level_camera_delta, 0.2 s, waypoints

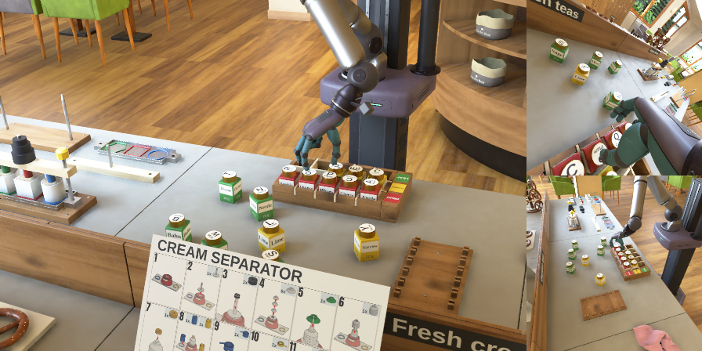R 109 747 1424, -1 100 0, -97 0 -23, 58, tips 15 10 125, 24 83 126, 7 83 125, -10 40 65, -22 39 59. Base. Camera 881, -2 48 88, 100 5 0

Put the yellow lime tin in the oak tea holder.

R440500410499521500501t500499500i500500500m500500500l500500501 B499500500
